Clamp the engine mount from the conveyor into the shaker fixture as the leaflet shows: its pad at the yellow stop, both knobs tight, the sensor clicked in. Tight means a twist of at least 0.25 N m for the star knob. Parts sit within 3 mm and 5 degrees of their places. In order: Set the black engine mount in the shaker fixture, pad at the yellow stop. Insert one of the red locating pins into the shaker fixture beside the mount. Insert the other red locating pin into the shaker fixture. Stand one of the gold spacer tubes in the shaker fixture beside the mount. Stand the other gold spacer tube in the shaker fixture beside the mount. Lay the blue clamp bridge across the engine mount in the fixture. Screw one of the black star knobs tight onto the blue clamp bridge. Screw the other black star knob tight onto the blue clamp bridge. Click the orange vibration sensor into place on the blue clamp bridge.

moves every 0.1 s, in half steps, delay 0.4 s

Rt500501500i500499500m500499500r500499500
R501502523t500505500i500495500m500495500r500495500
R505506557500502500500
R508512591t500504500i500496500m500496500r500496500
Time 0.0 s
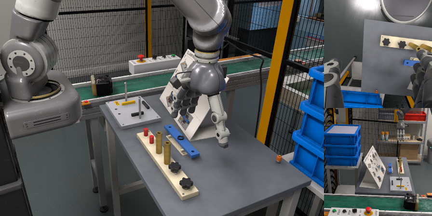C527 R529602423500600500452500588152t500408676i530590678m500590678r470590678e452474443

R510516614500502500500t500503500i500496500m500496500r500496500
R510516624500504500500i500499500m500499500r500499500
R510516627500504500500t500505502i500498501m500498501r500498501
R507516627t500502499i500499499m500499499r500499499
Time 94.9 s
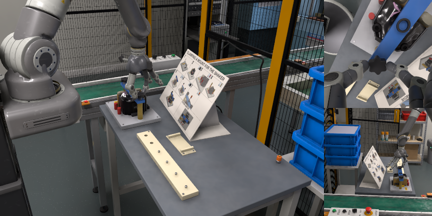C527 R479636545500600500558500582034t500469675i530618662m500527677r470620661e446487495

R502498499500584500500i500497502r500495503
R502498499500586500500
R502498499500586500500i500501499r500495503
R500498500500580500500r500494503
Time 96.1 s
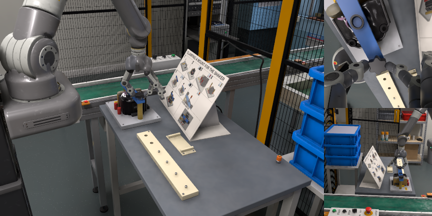C527 R479636545500600500600500496033t500470675i530603674m500526677r470599675e438488501

R502494499500506500500t500497500m500503500
R506468489500498500500i500497502
R517446474500486500500t500498500i500501500m500503500r500504498
R537460439497476500500t500499500i500508495r500509495
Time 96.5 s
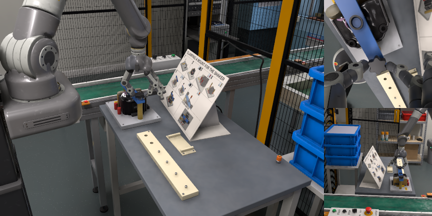C527 R479635545500600500600500493037t500468676i530603673m500528678r470599675e438488501

R557490407496468501500i500510493r500515490
R568504395496464501500i500515489m500501500r500515490
R567506391497464500500i500510493r500514490
R565504389497464500500i500509493r500510492
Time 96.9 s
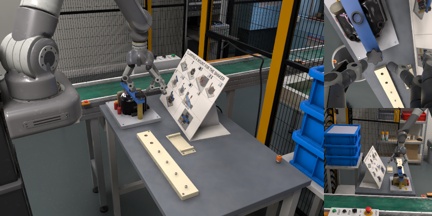C527 R482628540501600500600499500042t500465676i530603673m500531678r470602673e436484496

R567504391496464498500i500510491
R566506394496466498500i500507494r500502498
R566506394496466498500i500506494r500505496
R565506392496464498500i500503497
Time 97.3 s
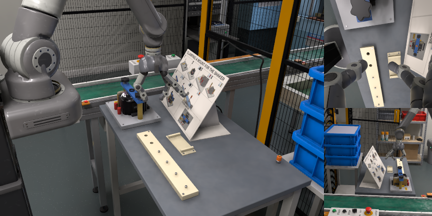C527 R496628517501600498596500527044t500465676i530615665m500532678r470621661e445481485

R568506395496464498500r500503497
R579506402497464497500
R588508412497462497500
R600512429497460497500
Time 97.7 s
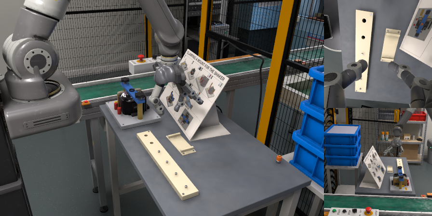C527 R511629493502600496585500553044t500465676i530623658m500532678r470623658e454481475

R610516449497458497500
R617518469497460497500
R623518488498462494500
R623520501499464493500
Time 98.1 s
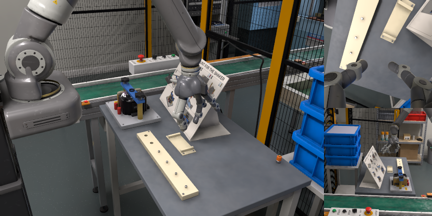C527 R530631472505600496566500575044t500465676i530624657m500532678r470625657e465484464

R623520509500466494500
R624520511499464496500
R624520511499464496500
R616518510500468494500
